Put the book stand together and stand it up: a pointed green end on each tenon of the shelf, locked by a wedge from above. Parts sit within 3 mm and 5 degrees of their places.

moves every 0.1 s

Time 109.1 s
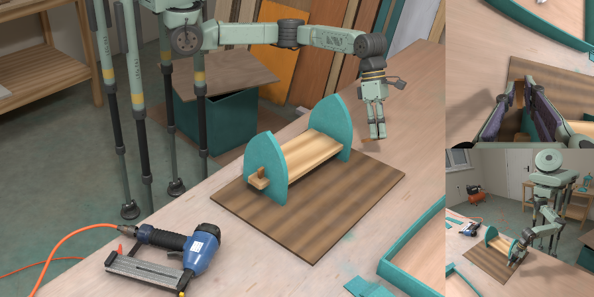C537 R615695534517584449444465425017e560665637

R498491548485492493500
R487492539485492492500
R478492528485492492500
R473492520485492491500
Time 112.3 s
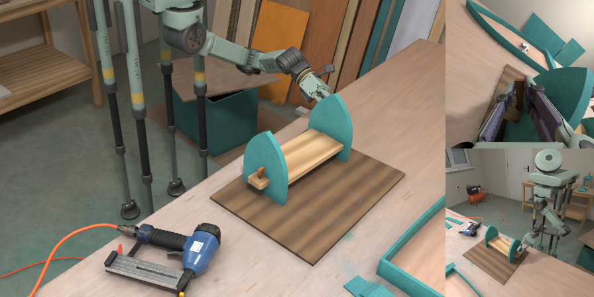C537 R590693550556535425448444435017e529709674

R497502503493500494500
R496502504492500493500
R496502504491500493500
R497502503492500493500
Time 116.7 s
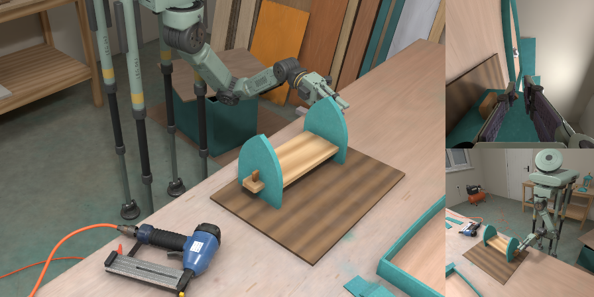C537 R588689553556512418502401487016e509736660

R494501495498500502500
R496501497
R498501498
hold
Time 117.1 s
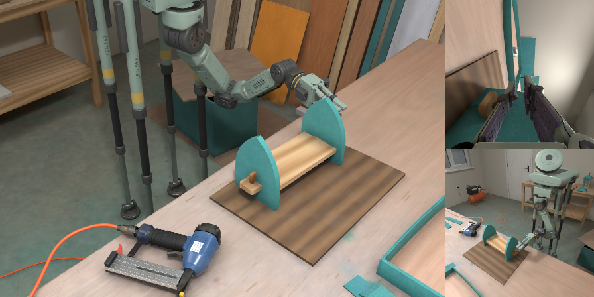C537 R587690551556511418504401489016e507737658

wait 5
R499499498
R497497496
R496495495
R496494496
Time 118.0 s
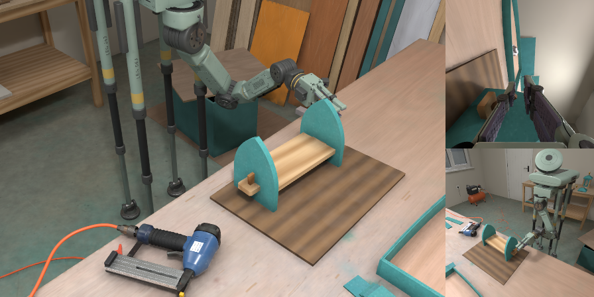C537 R586689550556511418504401489016e508737657

R496495497
R495496496
R495497495
R494498494
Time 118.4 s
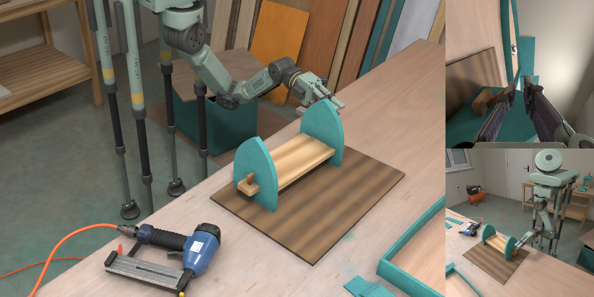C537 R584687548556511418503401489016e509737656

R493500494
R493501493e500501498
R493502493
R493503494
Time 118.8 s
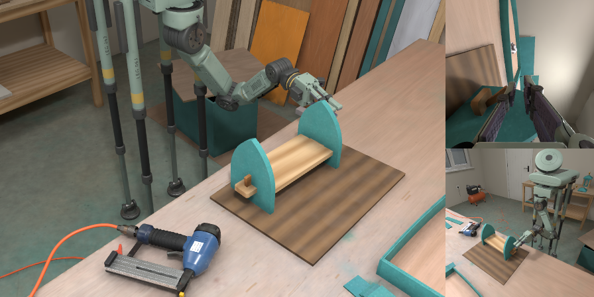C537 R582687546556511418503401489015e509738654

R496503496
hold
hold
hold
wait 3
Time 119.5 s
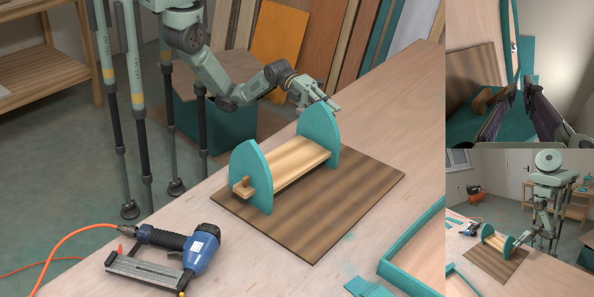C537 R581687545556511418503401489015e508738653

R505501503
R509502507500501501511
R510506507
R505510503500500500513
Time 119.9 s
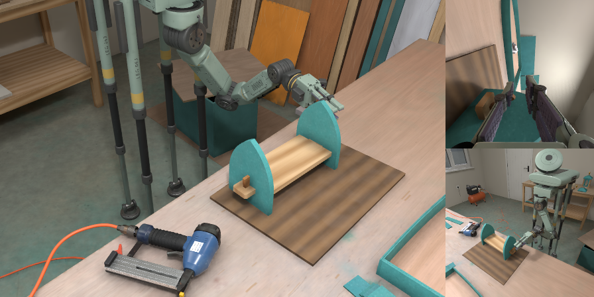C537 R583689547555512417504401489027e508738655

R500512498
R496510495
R494506493e496503496
R493502493
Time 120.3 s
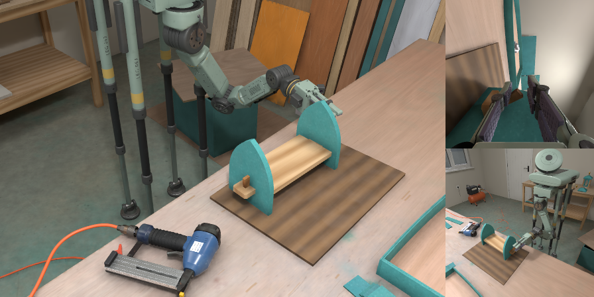C537 R582692545555511418504401489030e505740654

R494499494
R494498495
R494497495
R494496495
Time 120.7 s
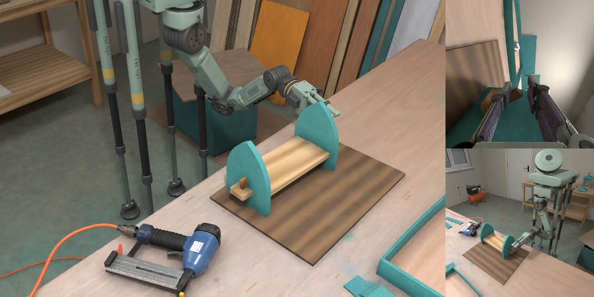C537 R580692543556512418504401488030e505741652

R496497497500500500500
hold
hold
hold
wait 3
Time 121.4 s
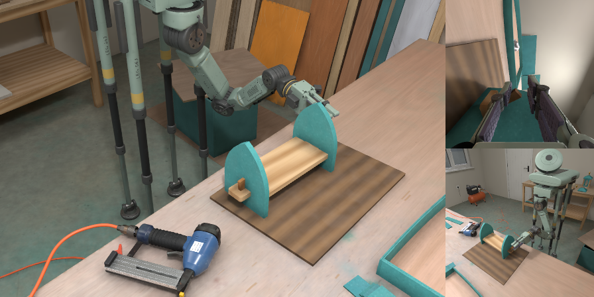C537 R579691543556512418504401488030e505741651

R502497505503500498500
R504495511507499496504
R505492513511499494500
R503490512515500493507e530475522
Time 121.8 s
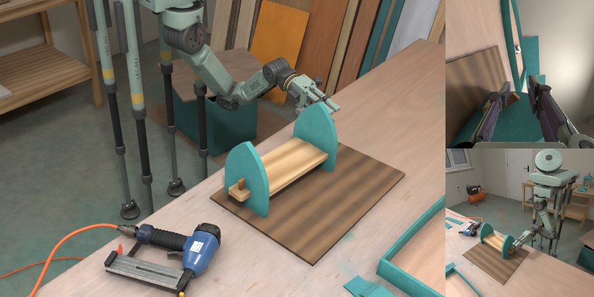C537 R580689547557518420498403477035e509737655

R500488508517502492500
R497487505517504492505
R496487503517504492500
R496487503517504492505
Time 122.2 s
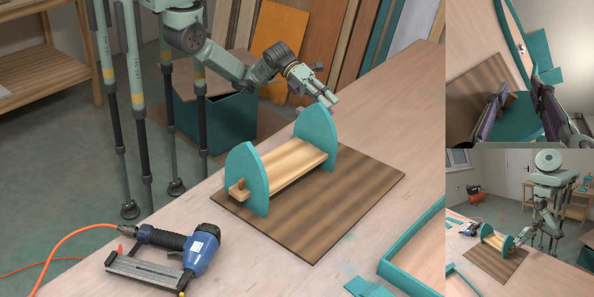C537 R579684549556529423487411456042e524723663

R496487503517504492500e533458512
R496487503517504492505
R496486503518504491500
R496486502518505492506
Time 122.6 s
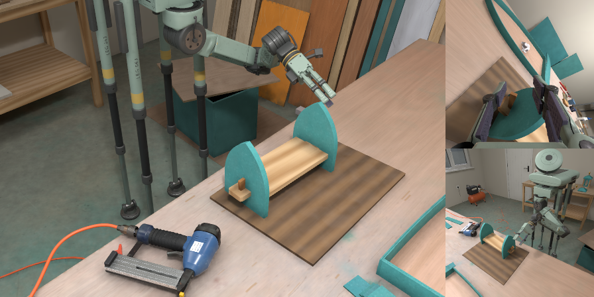C537 R577678550557543430472430435051e537706667

R495487501517506493500
R494486499516507493508
R493486498516508493500
R492486497517508494510
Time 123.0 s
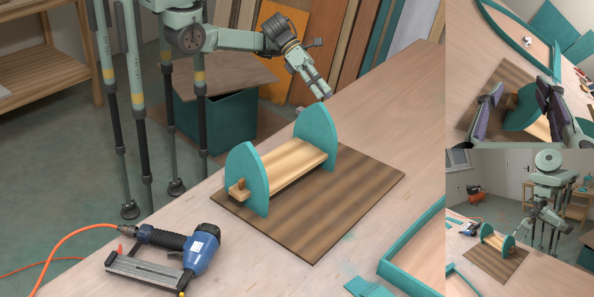C537 R575672550554554436459450424062e546688667

R492486497517508494500
R492486497516509494510
R492487497516509493500
R491488496516509493509
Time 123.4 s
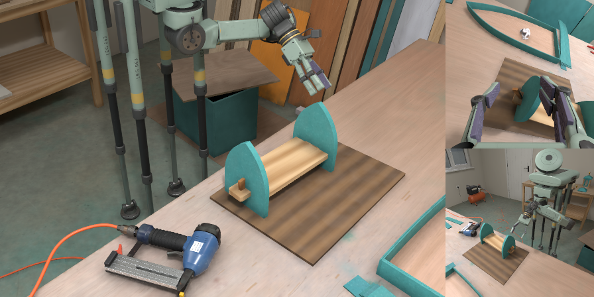C537 R571666548552563443446474420076e552671663

R486496491515508492500
R482506486514508490505
R483518483511507490500
R488526484508505491500
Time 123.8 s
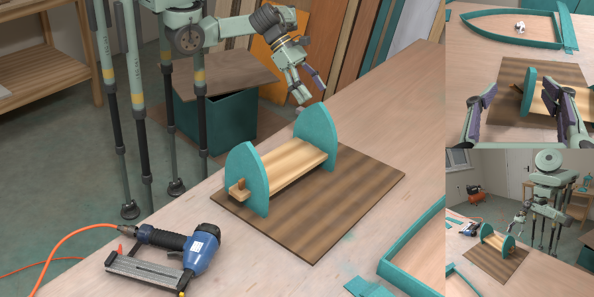C537 R565670543555566449435496424083e555660656

R498533488503503494500
R506537491499501496500
R510538494498500498500e497521505
R510537494498500498500
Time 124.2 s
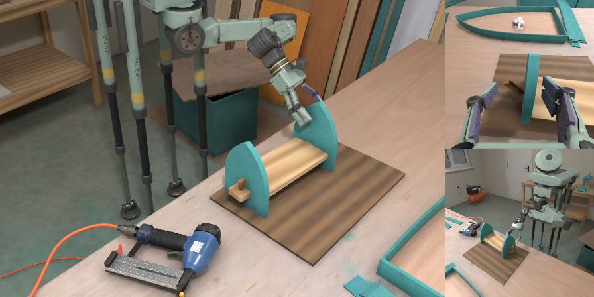C537 R567685539559563449434500425083e556667654

R509531494497500497500
R508527495
R507520495498500498500
R505516496498500498500
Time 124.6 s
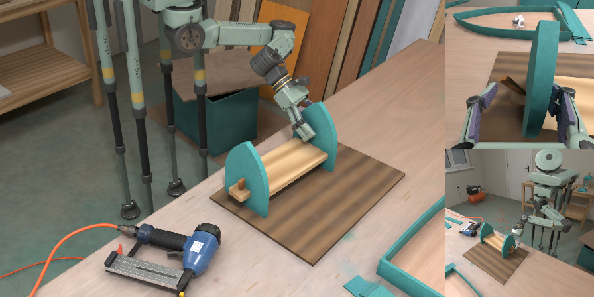C537 R570695537560560447434500425083e554674656

R502509497
hold
R500500500
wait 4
R500499501500500500492
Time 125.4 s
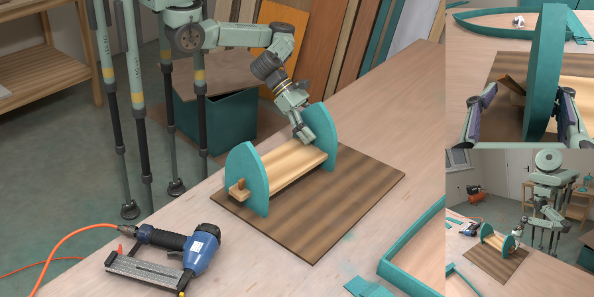C537 R571697536561558446434500425083e554676656

R499499501500500500483
R499498501
R499499501500500500483
R498499501500501500500
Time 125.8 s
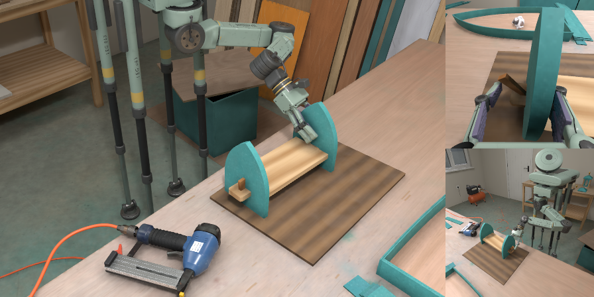C537 R571697536561558446434500425063e554676656

R498500500500501500493
R498499499500501500500
R498499498500501500490
R497499497500502500500
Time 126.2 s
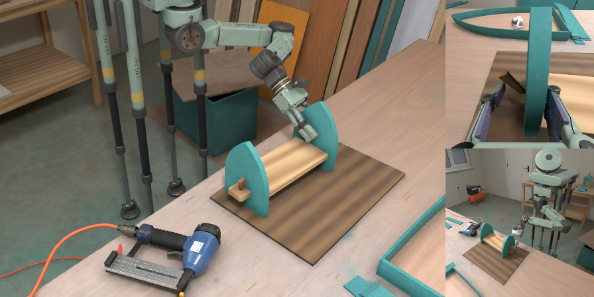C537 R570697536560559446433500426052e554676656

R497500498500502500489
R498500498500502500500
R498500498500503500486
R497500497500504500500
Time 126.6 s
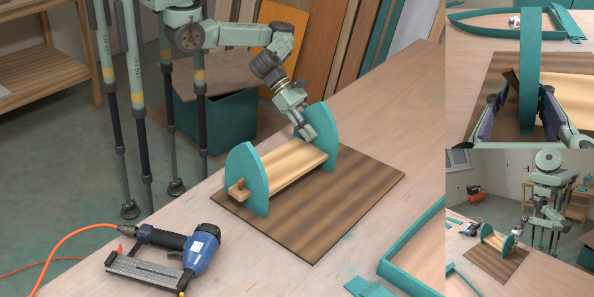C537 R569697535558558444431500428039e554676657

R497500497500504500500
hold
R499500500501501500500
hold
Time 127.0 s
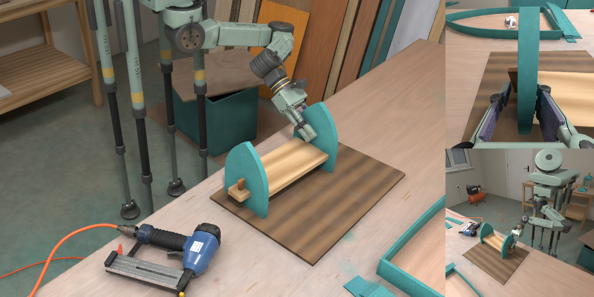C537 R568697535556559442428500430033e553676657

hold
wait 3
R502496500500500500508
R503491501
R504481500499501499500
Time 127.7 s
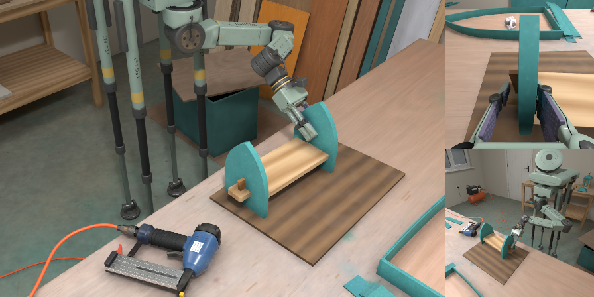C537 R568695535556559442428500431038e554675657

R503474499498501498500
R502470497497501497500e503485502
R501473497497501497500
R501482497498501498500
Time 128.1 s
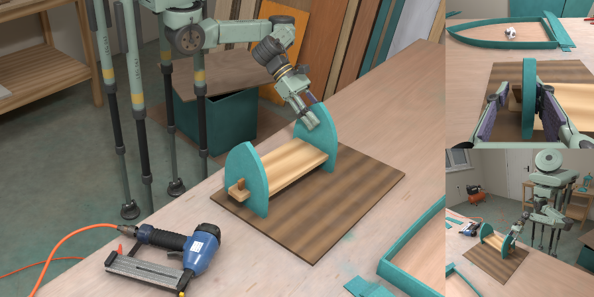C537 R569685534557555439427500432041e554670658

R500493497499501500496
R498500496500501500500
R496501496500501500490
R496501496
